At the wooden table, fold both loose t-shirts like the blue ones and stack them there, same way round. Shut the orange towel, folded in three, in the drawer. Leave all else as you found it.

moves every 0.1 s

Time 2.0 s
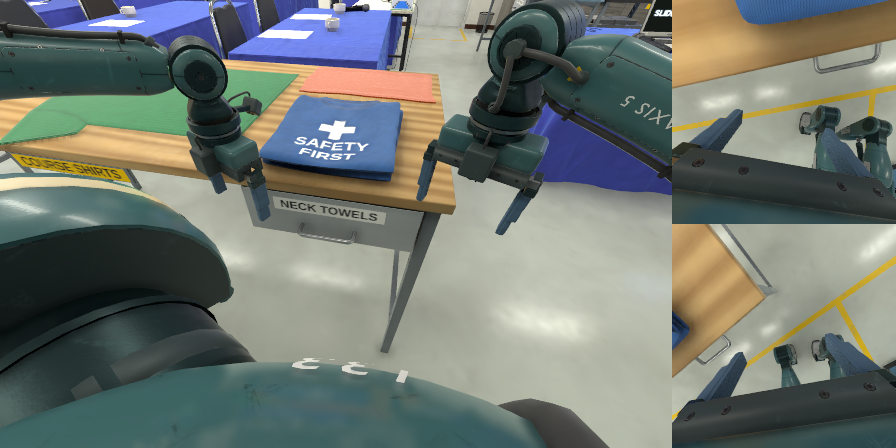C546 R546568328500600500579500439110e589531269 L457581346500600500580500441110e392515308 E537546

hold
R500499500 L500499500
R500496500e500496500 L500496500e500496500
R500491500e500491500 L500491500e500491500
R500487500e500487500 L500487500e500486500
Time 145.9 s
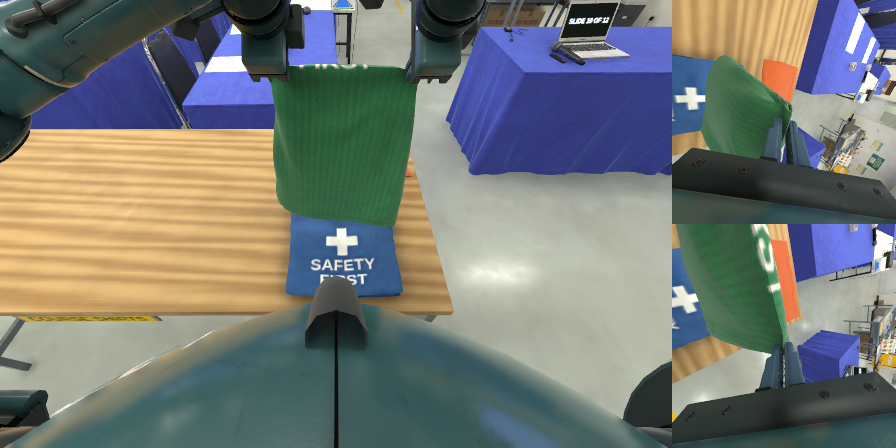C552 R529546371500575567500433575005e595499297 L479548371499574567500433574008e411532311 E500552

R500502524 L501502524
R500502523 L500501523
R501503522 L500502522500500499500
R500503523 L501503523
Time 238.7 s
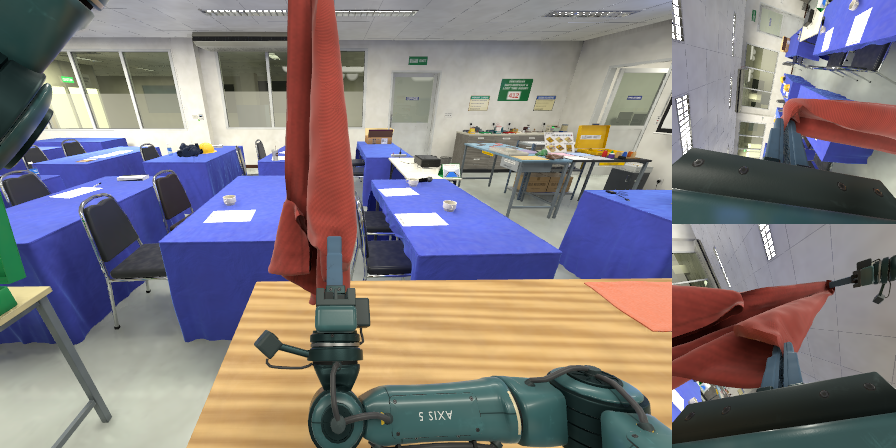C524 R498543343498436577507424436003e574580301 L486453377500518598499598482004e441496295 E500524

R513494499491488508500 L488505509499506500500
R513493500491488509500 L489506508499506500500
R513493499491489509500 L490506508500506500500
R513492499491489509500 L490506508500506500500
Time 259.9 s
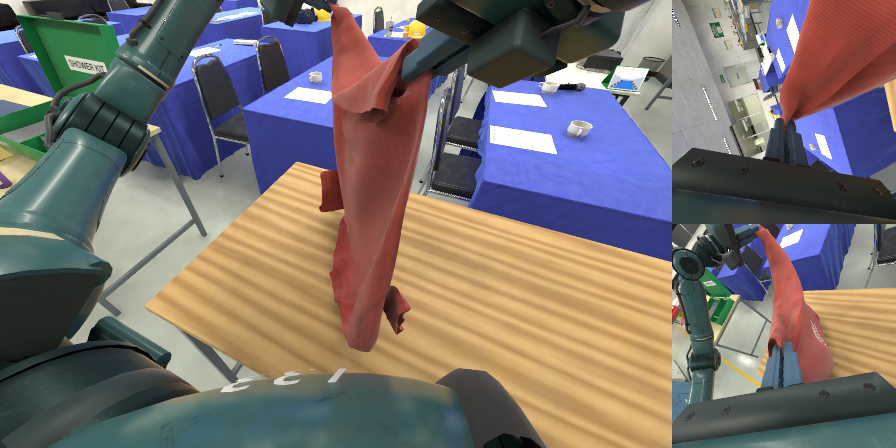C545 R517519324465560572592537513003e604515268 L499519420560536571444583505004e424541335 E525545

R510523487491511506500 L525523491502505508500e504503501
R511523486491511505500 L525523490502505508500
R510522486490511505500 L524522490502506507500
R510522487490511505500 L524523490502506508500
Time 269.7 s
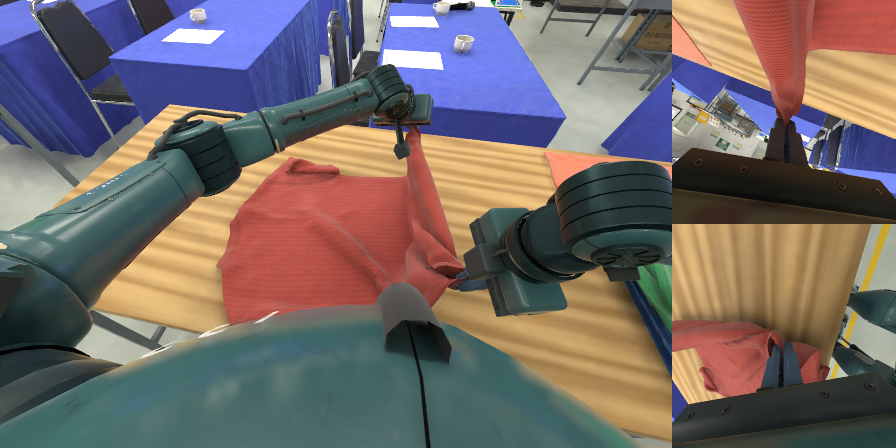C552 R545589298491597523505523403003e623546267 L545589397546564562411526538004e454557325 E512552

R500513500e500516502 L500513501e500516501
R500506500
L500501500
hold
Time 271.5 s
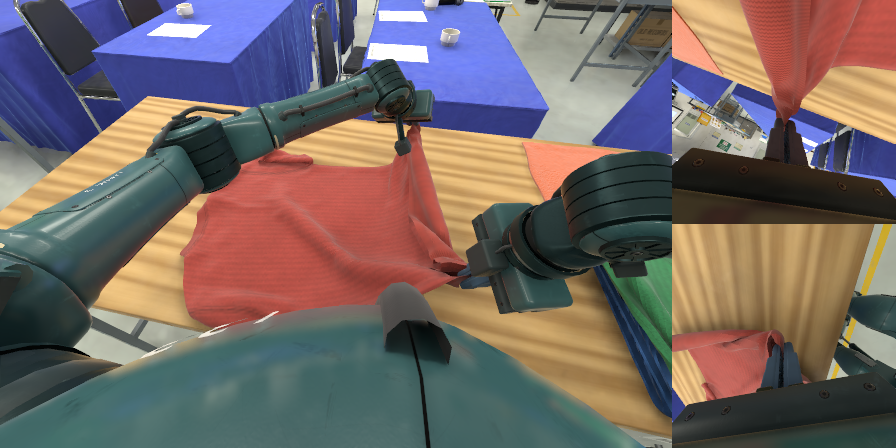C552 R545588298491597523505523403003e623545267 L545587397546564562411526538004e454555326 E512552

B500469500
B500472499
B500477499
B500482500
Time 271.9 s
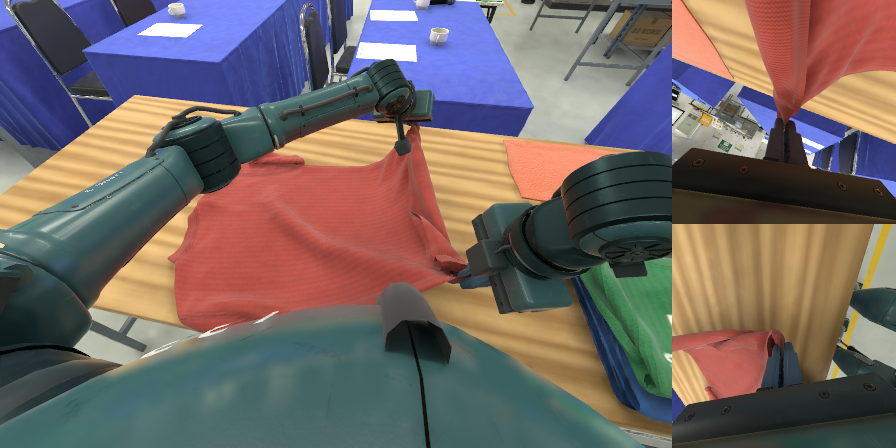C552 R545588298491597523505523403003e622545267 L545587397545564562411526538004e454555326 E512552

B500488500
hold
hold
hold
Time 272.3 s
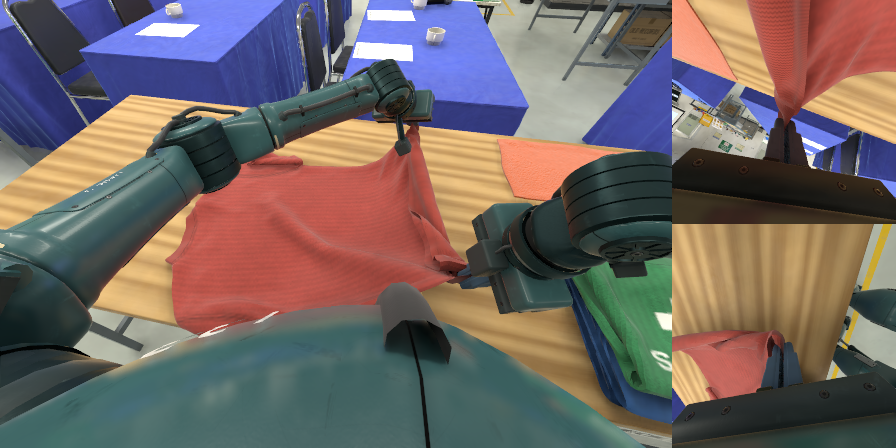C552 R545588298491597523505523403003e623545267 L545587397546564562411526538004e454555326 E512552

hold
hold
hold
hold
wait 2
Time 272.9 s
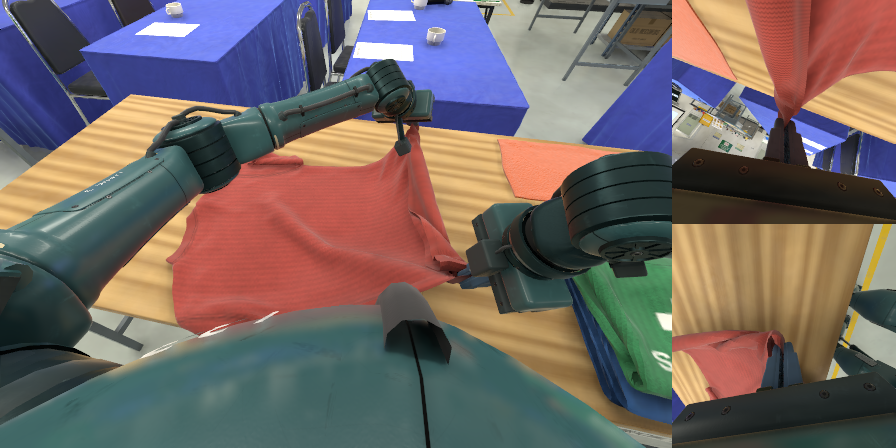C552 R545588298491597523505523403003e623545267 L545587397546564562411526538004e454555326 E512552

R504508499500501499500 L505509499500501501500
R507517498500501498500 L511518498500502502500
R508520498500501498500 L514522497501503503500
R508520498500502498500 L512521498501503503500
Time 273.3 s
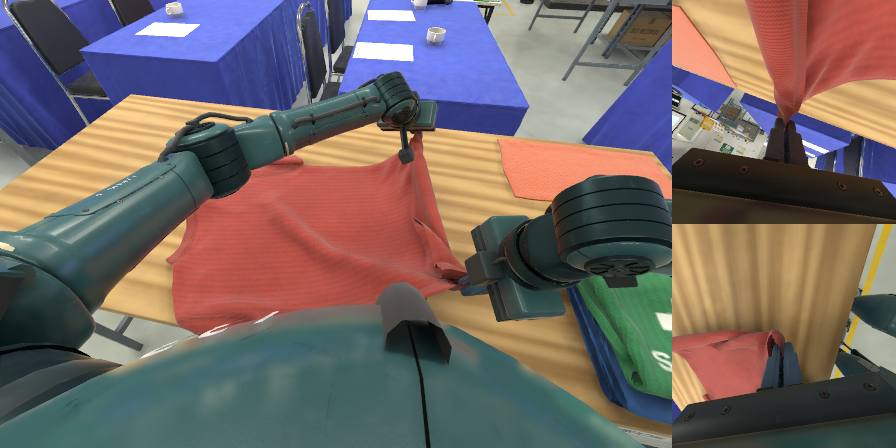C552 R547594298493597523504523403003e624547265 L549594396546565560412524541004e459557325 E512552

R508520498500502497500 L511521498501503502500
R508520498500501497500 L512522498501503502500
R508520498499501497500 L512522498501502502500
R508520498500502498500 L511522497500502502500
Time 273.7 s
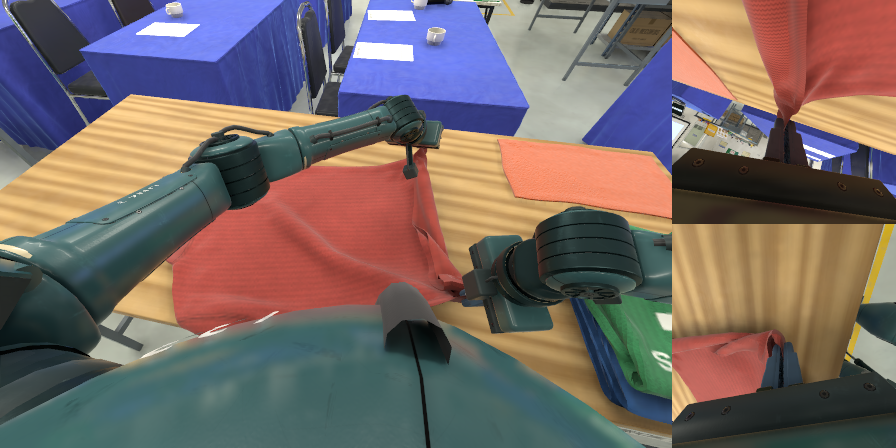C552 R551601297497597523503523403003e624551262 L553602395546566559413521544004e465560322 E512552

R507520498501503498500 L510522497499502502500
R507520497502503498500 L510522497
R506520496504503498500 L510522497499500501500
R506521495504503497500e502507494 L510523496499500501500
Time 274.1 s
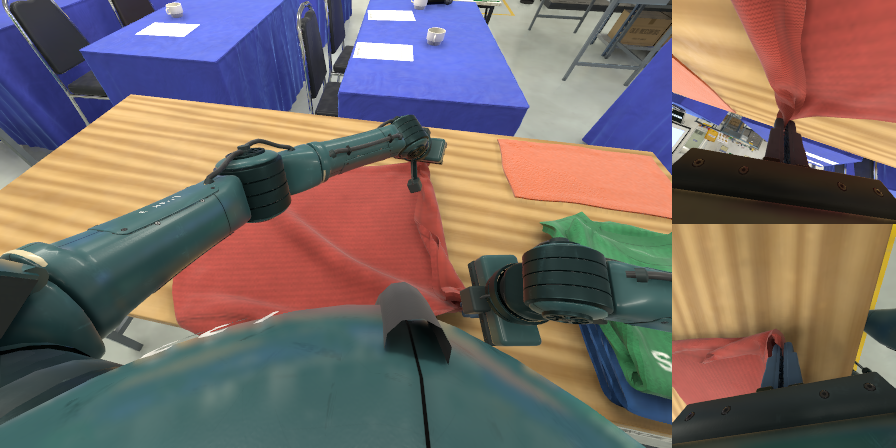C552 R554611296502597525500525403003e625556259 L558612394545568558413519546004e474562318 E512552

R506521495503503497500e501509494 L510523495499500501500
R505519496503502498500e500512491 L508521496499500501500
R504512497e499508493 L505513498
R502504499501501500500e499503497
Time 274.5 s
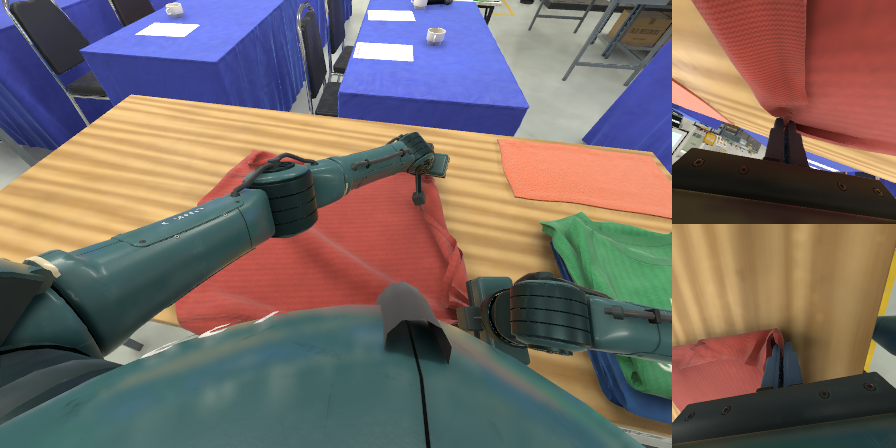C552 R556620295506595530498530405003e625560256 L562621392545569557413519545004e482563313 E512552

hold
hold
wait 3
R501501501
hold
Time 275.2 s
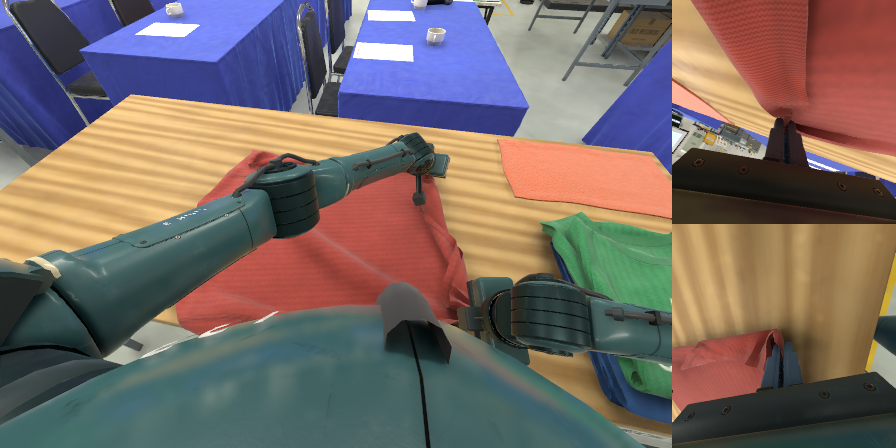C552 R557620295506595530497530405003e625560256 L562621392545569557413519545004e483563313 E512552

hold
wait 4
R499500493500500499533e500507496
R499500486e499510492
R504501490e502505488
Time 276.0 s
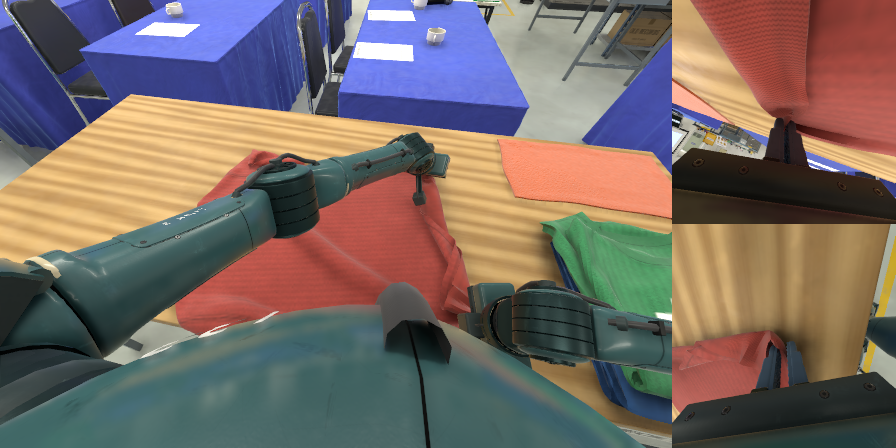C552 R556620292507595530498530405015e625562254 L562621392545569557413519545004e483563313 E512552

R510501497e506496487
R516502499
R520501499499500500500 L500502499500500501510
R522500499 L500502499500500501504
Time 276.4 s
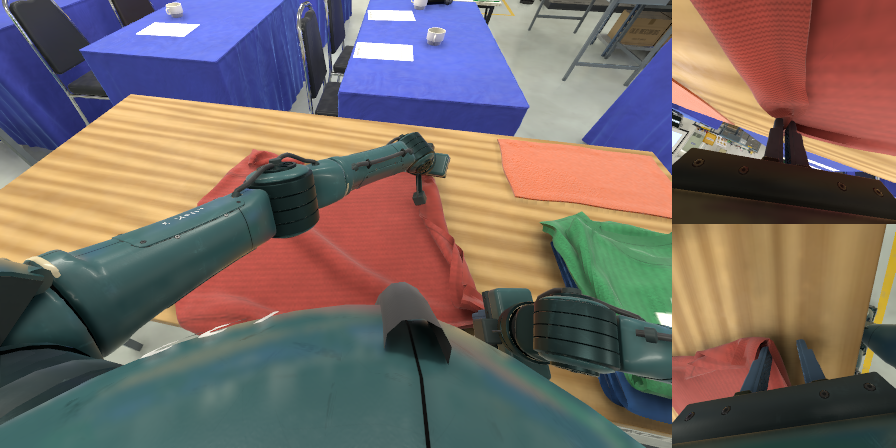C552 R562620291507595530498530405036e629558246 L562621392545569557413519545005e483563313 E512552

R521499499 L500502500500500500505
R521498498
R521497498 L499499500500500500516
R518497498
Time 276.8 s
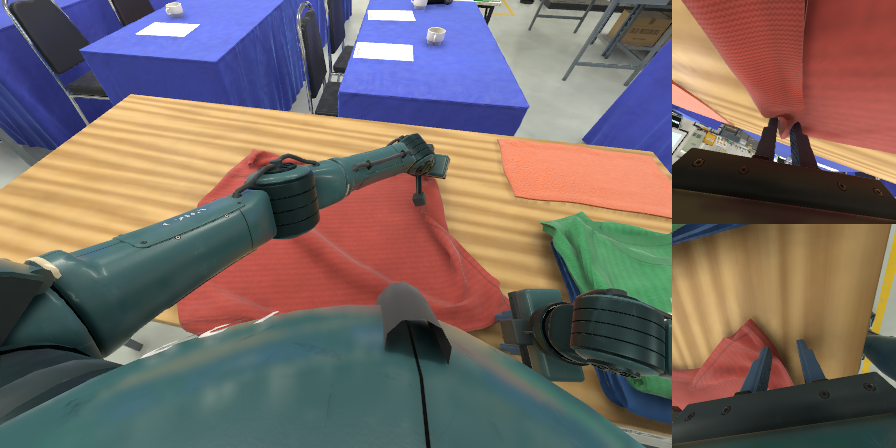C552 R572619290507595530498530405036e632552236 L562621392544569557413518545023e482564313 E512552

R514496499 L500499500
R510495501499499500500 L500498499
R506494502498497500500 L500496499500500500503
R504491502497496500500 L498494498
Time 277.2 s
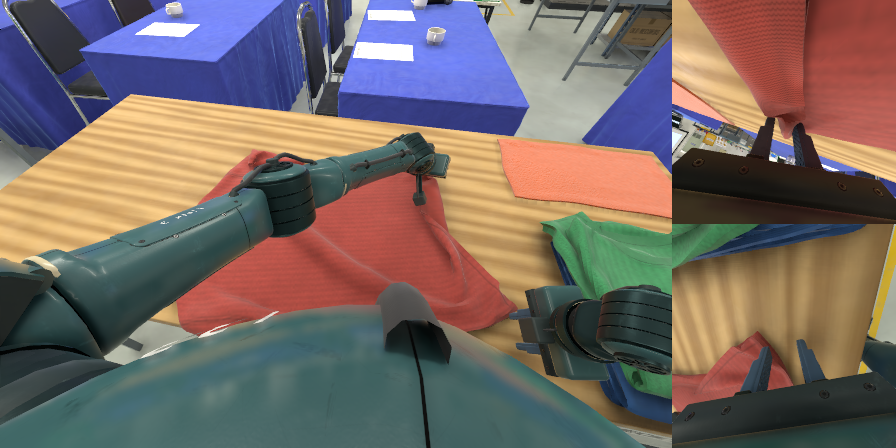C552 R577617290507595529499529404036e633548231 L562621392544569557413519545026e481564314 E512552

R504490502496497500503 L497491496
R503488502496497500500 L496489494
R502486502497496500500 L496486493
R502484502497496500500 L495483492
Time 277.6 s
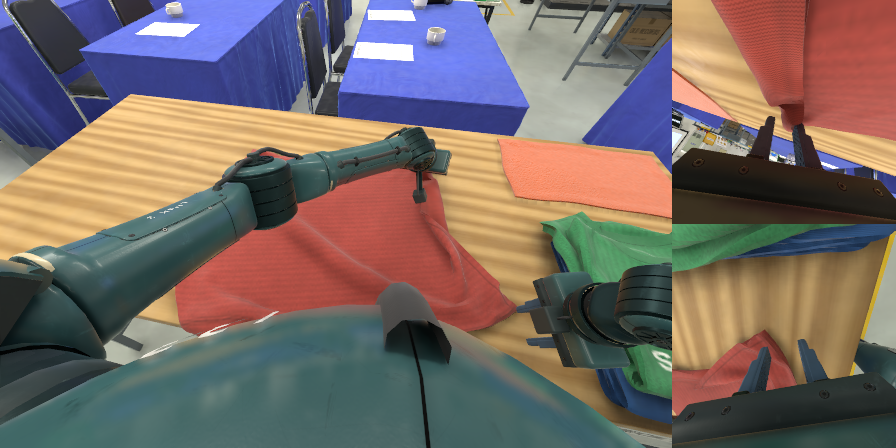C552 R578612291505597524505524403039e634545231 L560615389544569557413519545026e474564318 E512552

R502483502497496499500 L494481491500500500503
R502482502497496499500 L494480490
R501480502496496500500 L494478489499500500504
R502478502496497500500 L494476488
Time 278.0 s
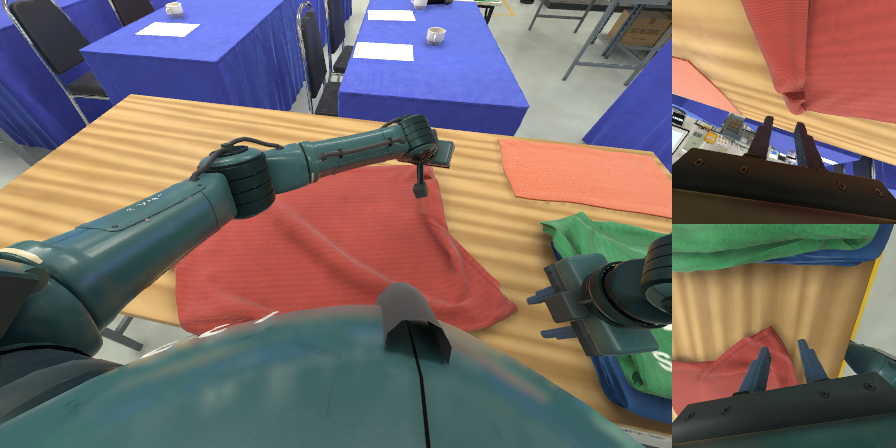C552 R579603292504598519511519402039e634543232 L558606385544569557413519545030e465562321 E512552

R501479502497497500500 L494477489
R500487502 L496486493
L498495498
L500500500
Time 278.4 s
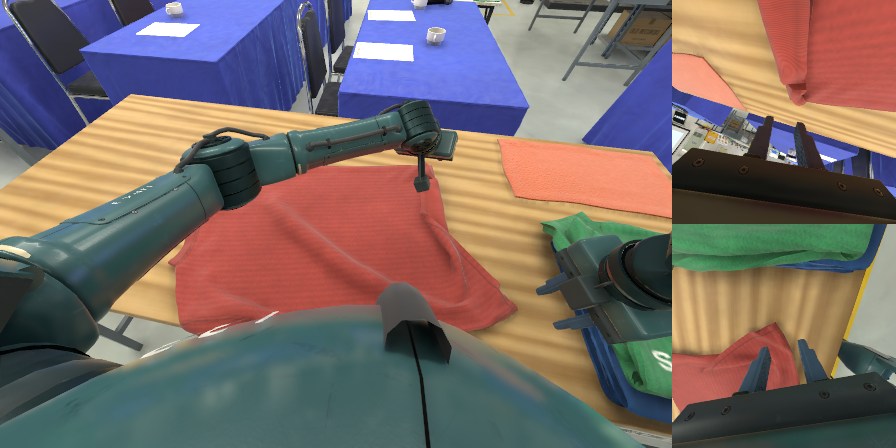C552 R579597292504598517514516402039e634542233 L556600382544569557413519545030e461561323 E512552

hold
hold
R505498505500496499500 L483497499498494499500
R509495510500493498503 L466494498495488497503
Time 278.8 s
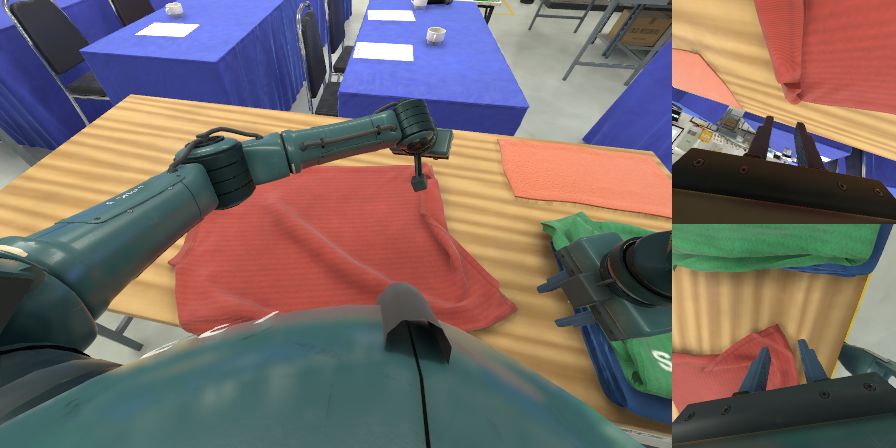C552 R580597293504598517516516403039e634542233 L553599382543570557411520542030e459561323 E512552

R510493513500492498500 L459492498494486495500
R509493513500492498500 L460492498494486495500
R510493513500492498500 L461493498493486495500
R510493512500492498500e501494502 L461493498493486495500
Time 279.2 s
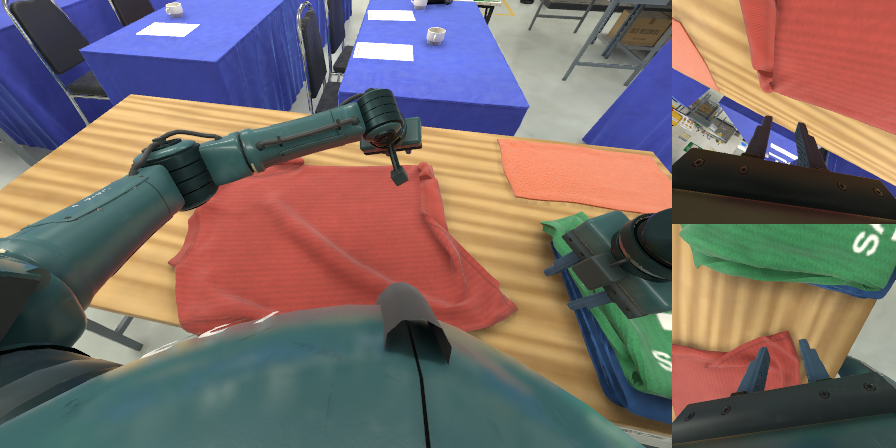C552 R585594300505598518530516406042e634541234 L534596381535573559407531517033e445563324 E512552

R510493512501492499500 L460492499493485496500
R511493512501492499500 L460492498493485496500
R511494512500492498500 L460493498493486495503
R510493513500492498500 L460493498493486495500
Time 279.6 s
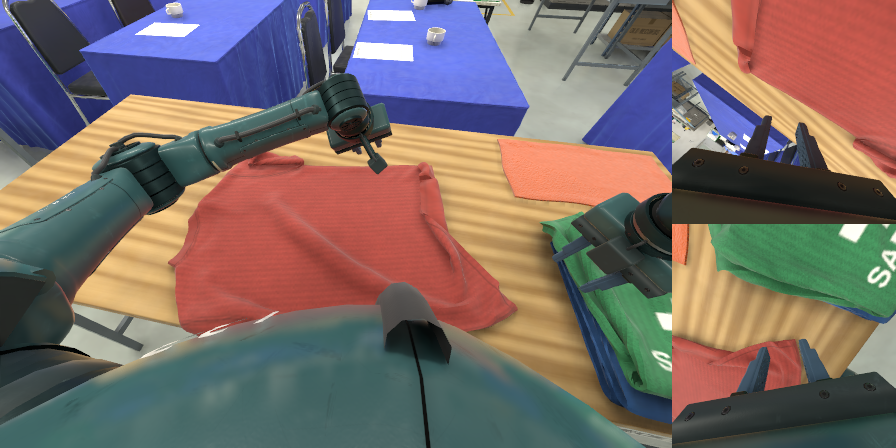C552 R590591305505598519542515410042e634540235 L516592380528576558408539493036e432563323 E512552

R509493513500492498500 L460492498494486496500
R510494512501492498500 L461492498494486496500
R510494512501492498500 L461493498493486495500
R510493512500493498500 L461493498493486495500
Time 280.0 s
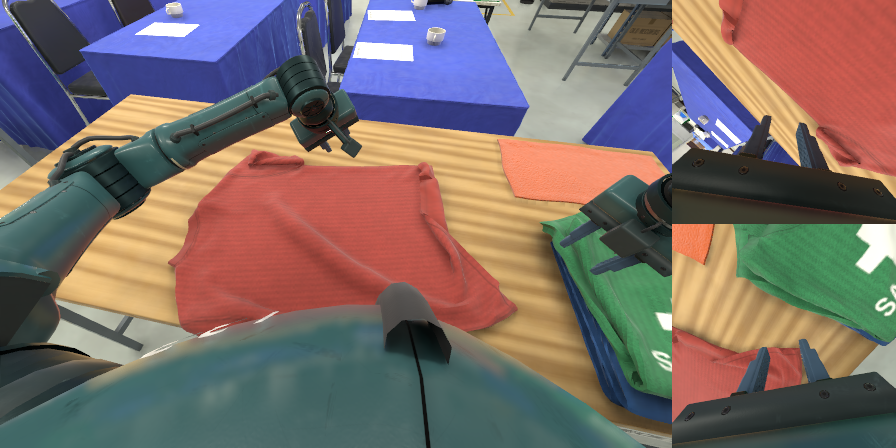C552 R594588310506598521553515416042e634539236 L498589379521580556415543470036e421563320 E512552

R510493512500493498500 L460492499493485496500
R510493513500492498500 L460492499493485496503
R510494513501492498500 L461492498494486496500
R510494512501492498500 L461493498494486496500
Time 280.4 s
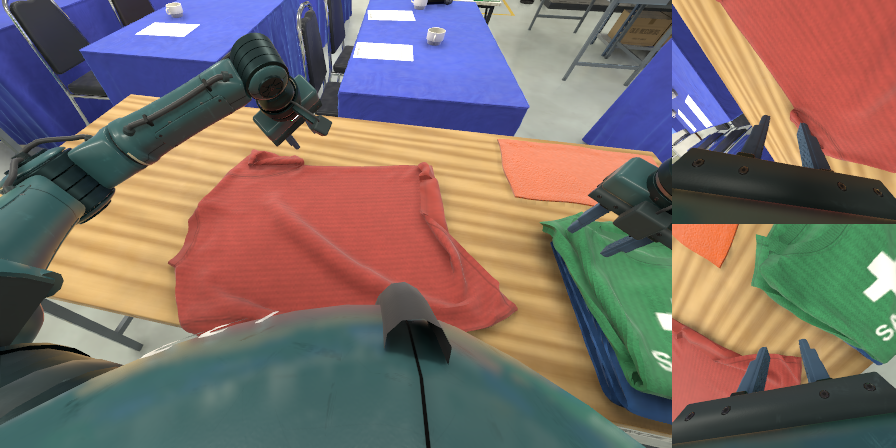C552 R598585316506597522563513423042e633539239 L481585378515584552427545448039e411561316 E512552

R510493512500492499500 L461493498493486495500
R510493513500492499500 L461492498493486495500
R510493513501492498500 L461492498494486496500
R510493512501492498503 L461492498494486496503e480490489
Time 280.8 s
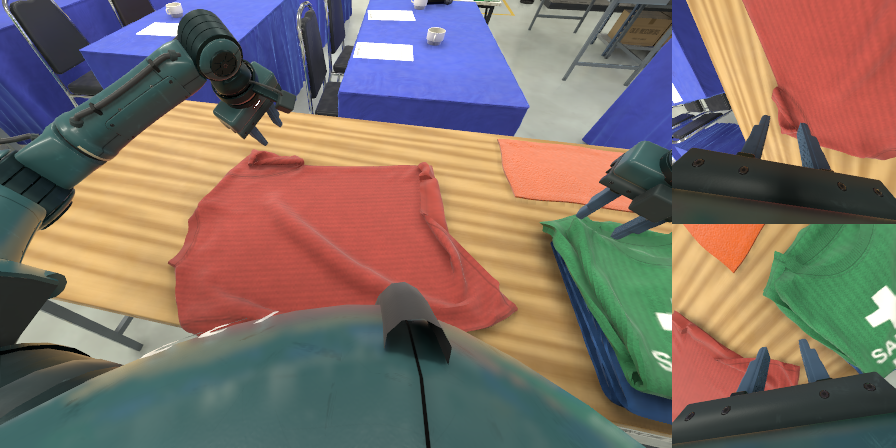C552 R603581321506597523572512432042e633539241 L464582377510588546444544430039e401559311 E512552

R510493512500492498500 L461492498493486495500
R510494512500492498500 L461492499493486495500
R510494512500492498500 L461493498493486496500
R510493512500492498500 L461492498494486496500
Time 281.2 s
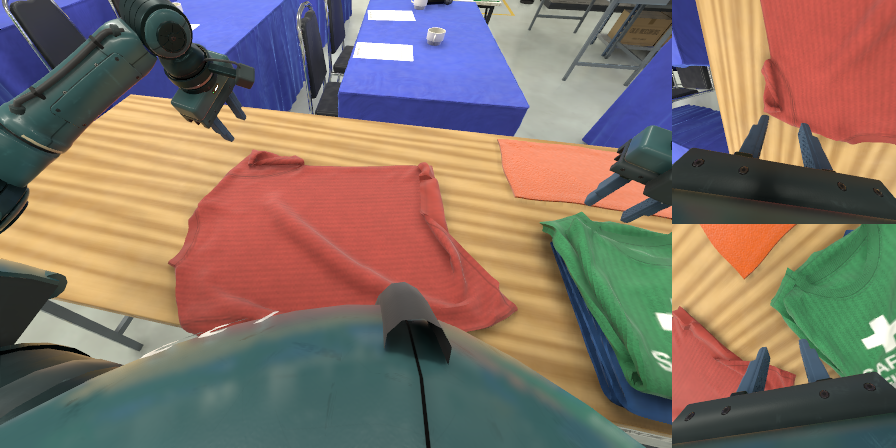C552 R607579327506597524580510441043e632539244 L446578377508592539464539415042e393555306 E512552

R510493512501492498500 L460492498494486495500
R509494512501493499500 L463493498494487495503
R506496508500496499500 L478496499496492498500
L493499500
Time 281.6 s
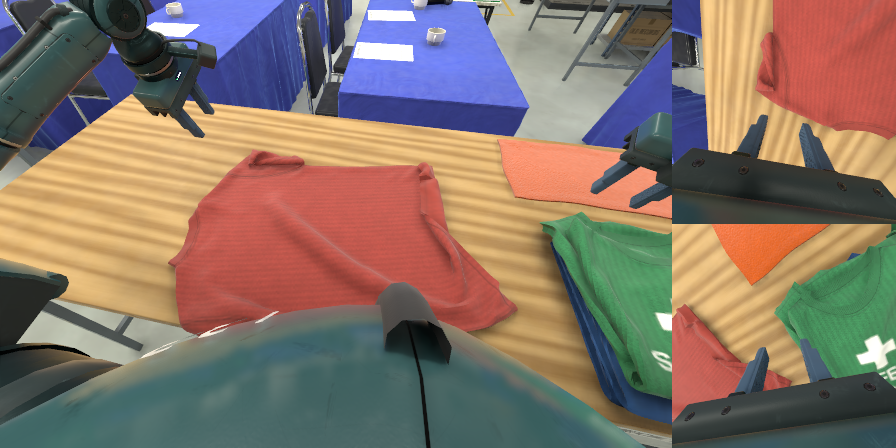C552 R610576331506597525585508448045e632538247 L434576376507594534480534408045e388552302 E512552

L500500501500499500500
hold
hold
hold
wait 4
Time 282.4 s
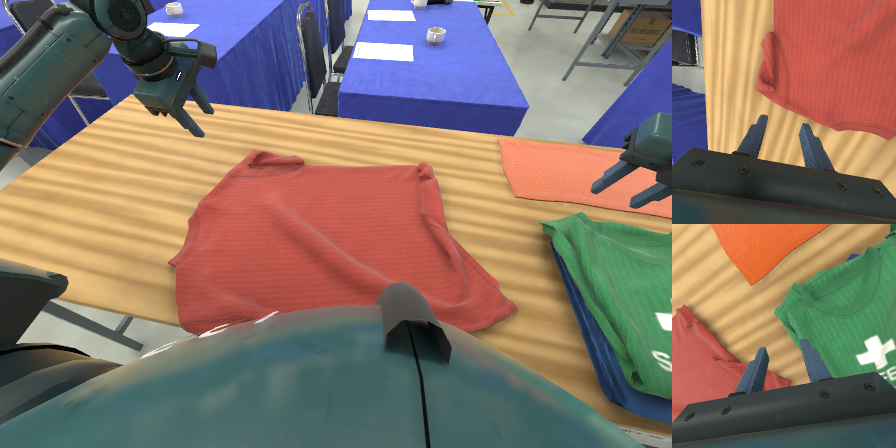C552 R610576331506597525585508448045e632538247 L434576376507594534480535408045e388552302 E512552

B500502500
B499507500
B498514500
B497521500
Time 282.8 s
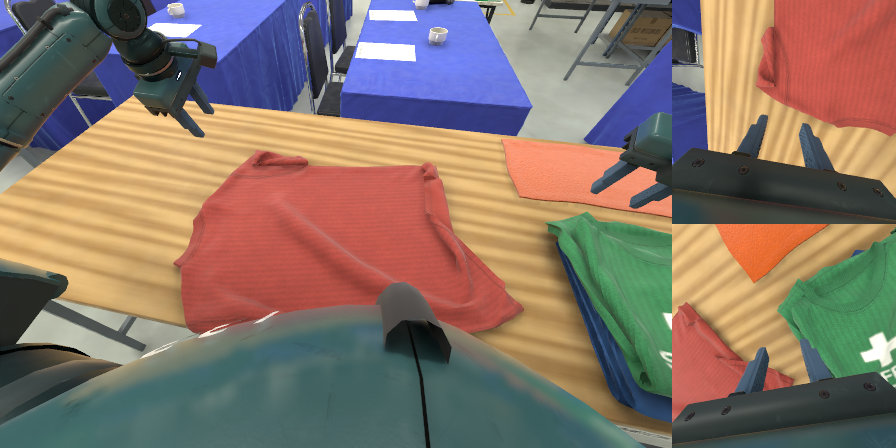C552 R610577331506597525585508448045e633538247 L434576376507594534480535408045e389552302 E512552

B497526501
L499500501 B496530501
B496532501
B496533500
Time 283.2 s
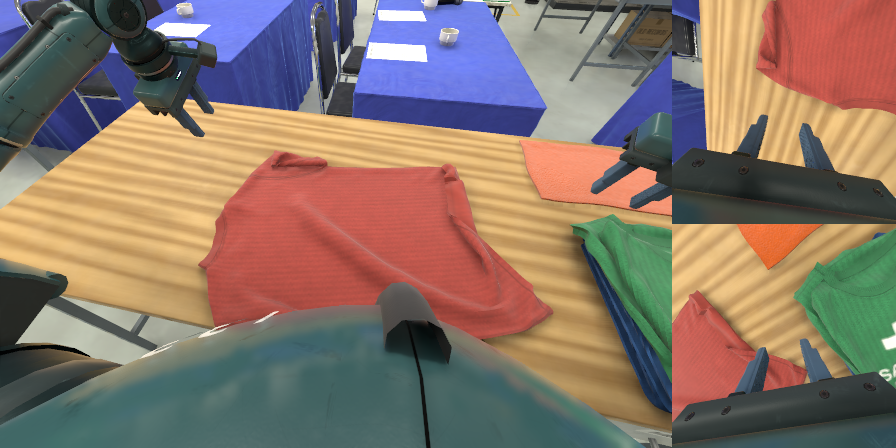C552 R610576331506597525585508448045e632538247 L434576377507594534480535408045e388552302 E512552

B496532500
B496528500
B497523501
B498517501
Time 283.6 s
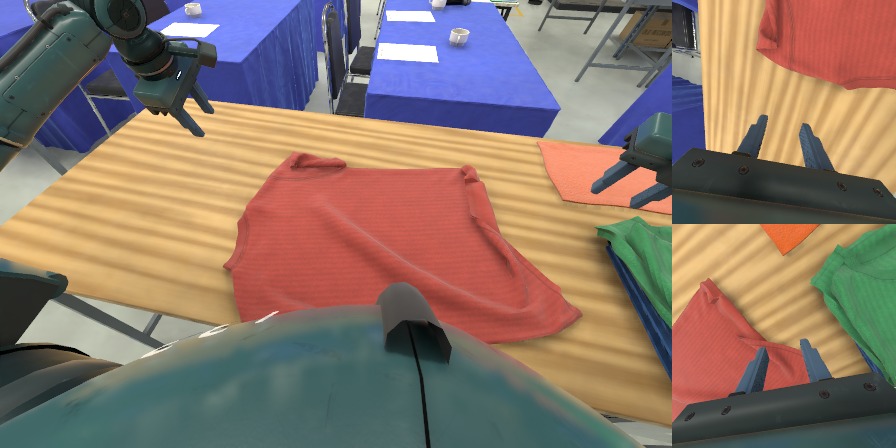C552 R611576331506597525585508448045e633538247 L434576377507594534480535408045e389552302 E512552

L501500500 B498511500
hold
hold
hold
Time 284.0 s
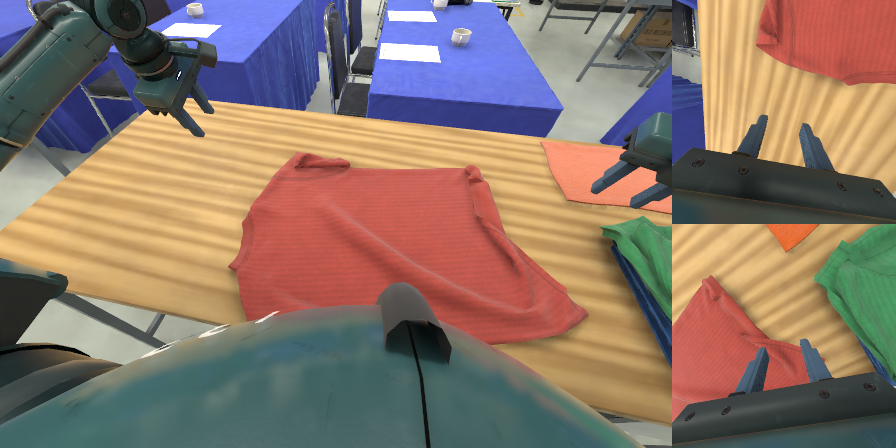C552 R610576331506597525585508448045e632538247 L434576377507594534480535408045e388552302 E512552

hold
hold
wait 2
E497501
E482503
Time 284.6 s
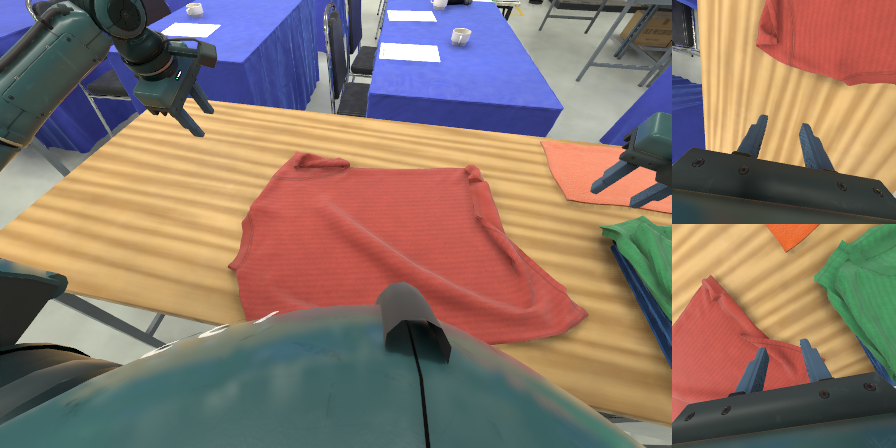C552 R610576331506597525585508448045e632538247 L433576376507594534480535408045e388552302 E512552

E462506
E450508
E458507
hold
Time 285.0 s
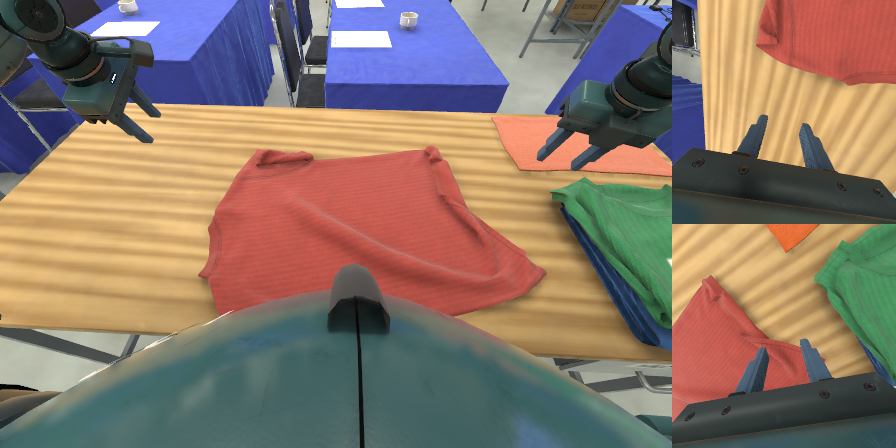C553 R592576349501597526593508464045e628538270 L410575363501594535496535406045e378552282 E502554

hold
hold
hold
hold
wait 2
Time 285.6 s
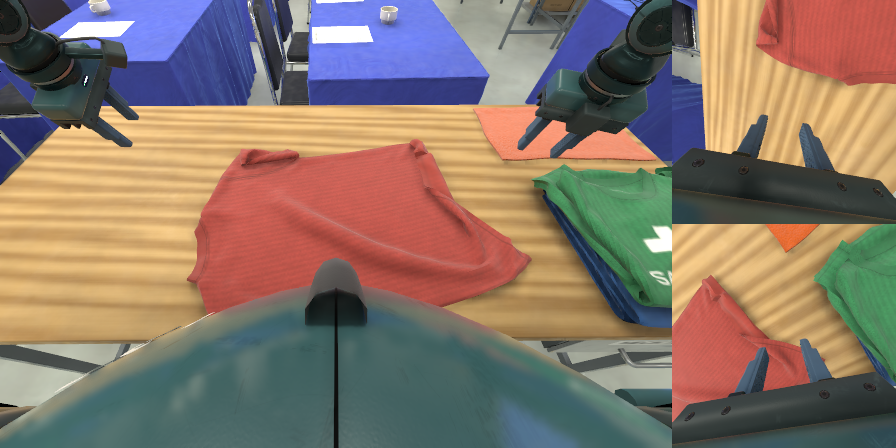C554 R588576352500597526594508467045e626538275 L406575360500594535500535406045e376552278 E500554

B504497501
B512492502
B517488503
B514490502
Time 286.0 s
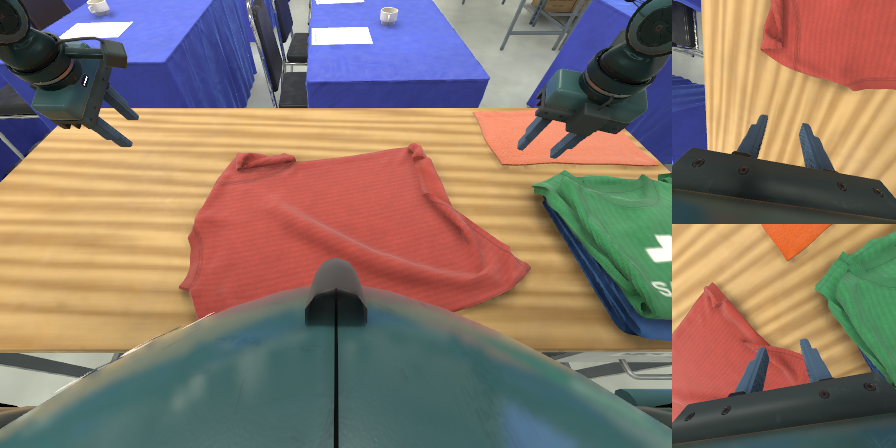C554 R588576352500597526594508467045e626538275 L406575360500594535500535406045e376552278 E500554

hold
hold
hold
hold
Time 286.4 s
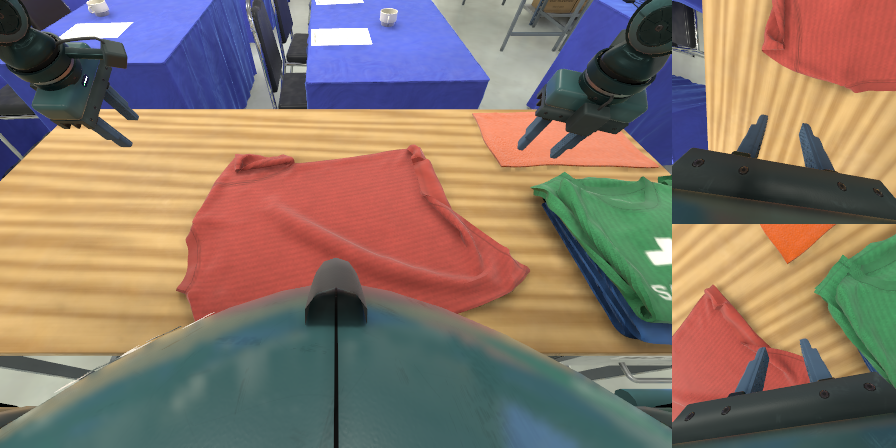C554 R588576352500597526594508467045e626538275 L406575360500594535500535406045e377552278 E500554

hold
hold
hold
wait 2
R500504500e500504500 L500504500e500504500
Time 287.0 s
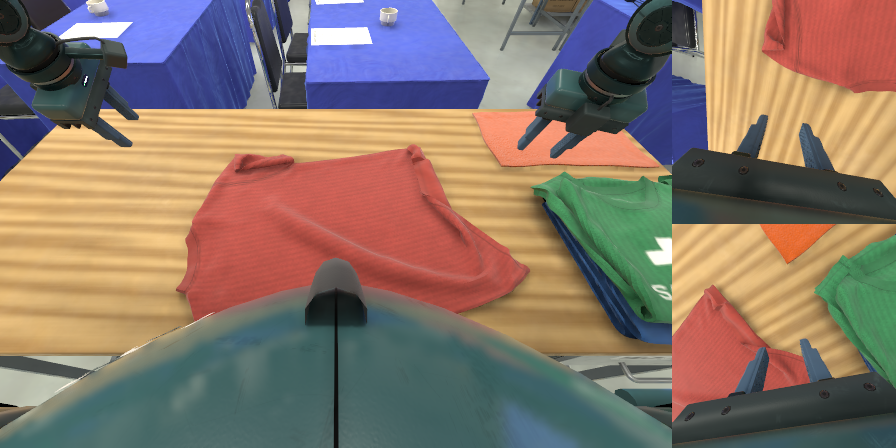C554 R588576352500597526594508467045e626538275 L406575360500594535500535406045e376552278 E500554

R500511500e500511500 L500511500e500511500
R500519500e500518500 L500519500e500518500
R500525500e500522499 L500525500e500522499
R500524500e500521499 L500524500e500521499
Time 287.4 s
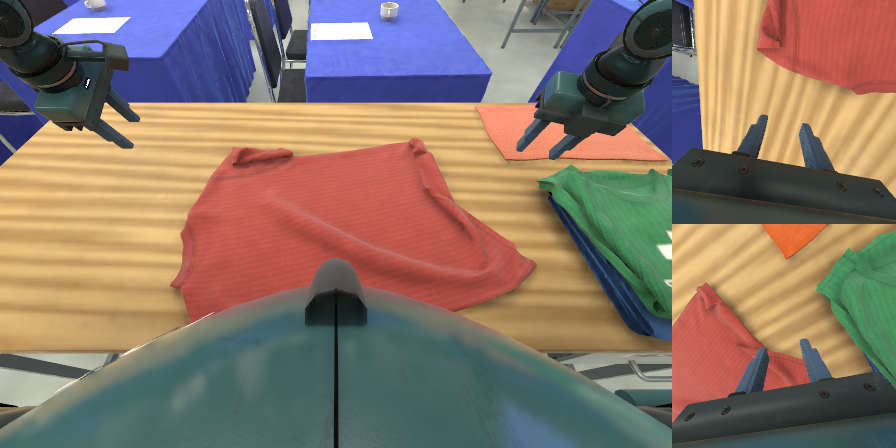C554 R588577352500597526594508467045e626538275 L406577360500594535500535406045e376552277 E500554

R500519500e500518500 L500519500e500518500
R500517500e500518500 L500518500e500518500
R500518500e500518500 L500518500e500518500
R500518500e500518500 L500517500e500518500
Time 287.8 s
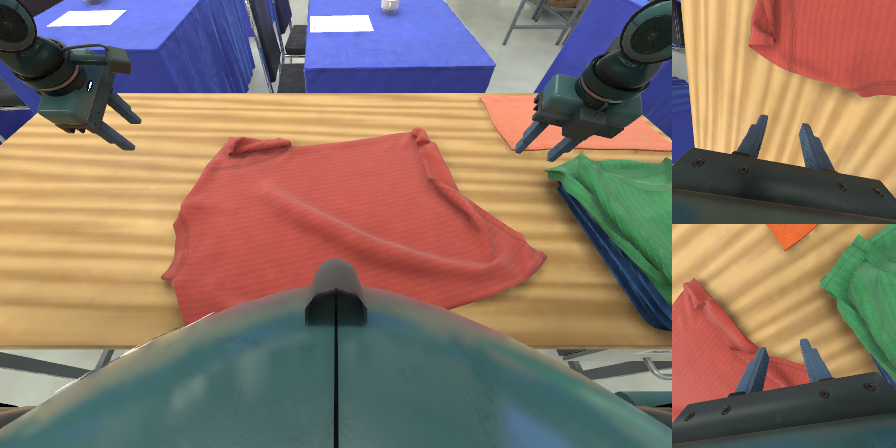C554 R588578352500597526594508467045e626538275 L406577360500594535500535406045e376552277 E500554

R500514500e500517500 L500514500e500517501
Re500511501 L500507500e500511502
hold
hold
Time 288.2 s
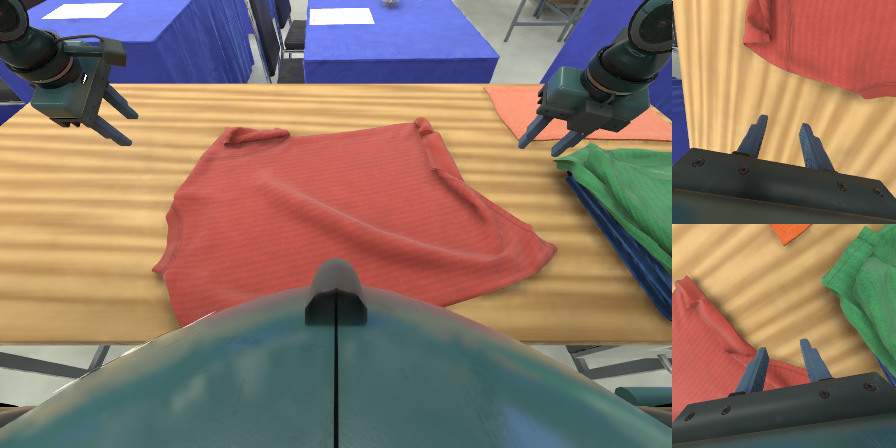C554 R588575352500597526594508467045e626537275 L406575360500594535500535406045e376551278 E500554

R500501500
hold
R499501501500500500497 L501501501
R489503510501496499500 L507503505499500500500
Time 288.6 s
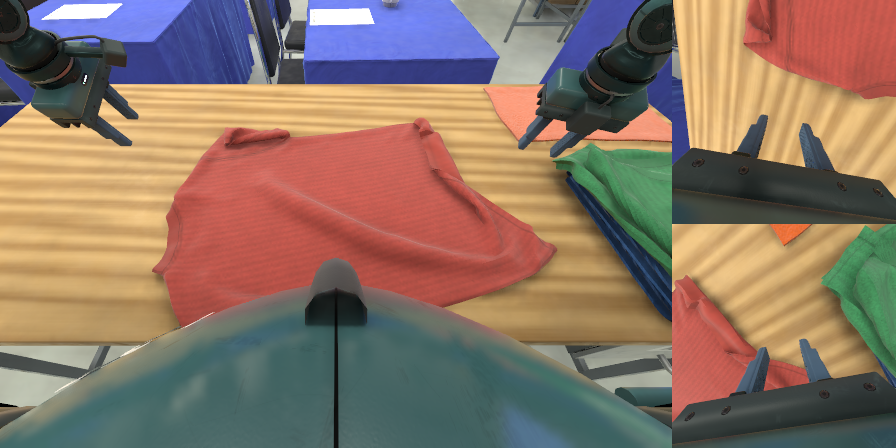C554 R588576352500597526594508467042e626537275 L406575360500594535500535406045e376551278 E500554

R478506520503492499500 L515506511498500500500
R472508525504491498500 L519509515497500500500
R471508526504491498496 L520509515497500500500
R471507526504491498500 L520508514497500500500
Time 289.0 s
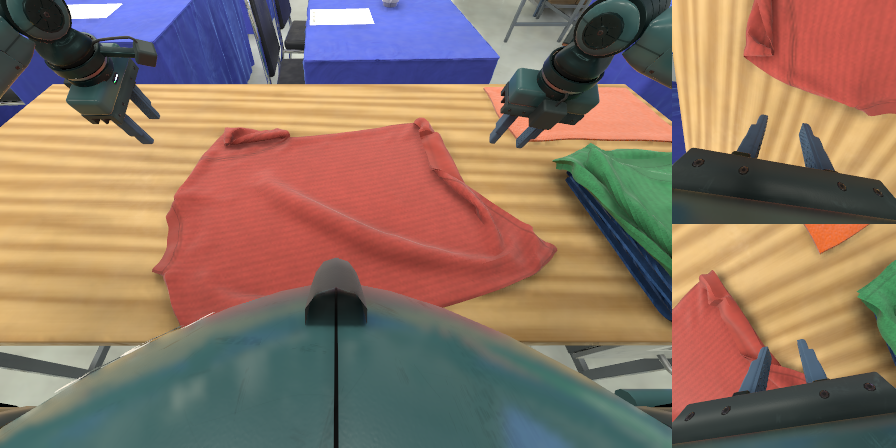C554 R576578362499595530598507480038e620539285 L413578366500595531500531405045e382553286 E500554

R472507525504490498500 L520508515498500500500
R472507525504490499500 L519508515498500500500
R471507525504490499496 L519508514497500500500
R471507525504491498500 L519508514497499500500
